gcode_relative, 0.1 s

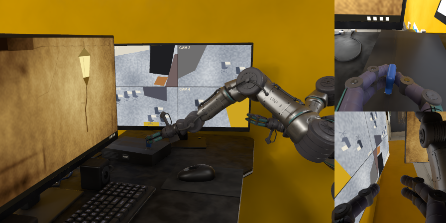R 332 113 154, 72 64 26, -67 74 0, 22, tips 0 -17 96, 8 16 97, -8 16 97. L 492 412 80, 68 61 -42, 65 -76 -4, 2, tips 0 7 95, 8 -5 97, -8 -6 96. Camera -493 910 413, 85 -49 -21, -50 -87 -1

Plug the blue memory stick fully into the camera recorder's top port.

T1 G91 G1 X0.0 Y0.0 Z0.0 A0.0 B0.0 C0.0 S22.6
T2 G91 G1 X0.2 Y0.0 Z-1.5 A0.0 B0.0 C0.0 S0.0
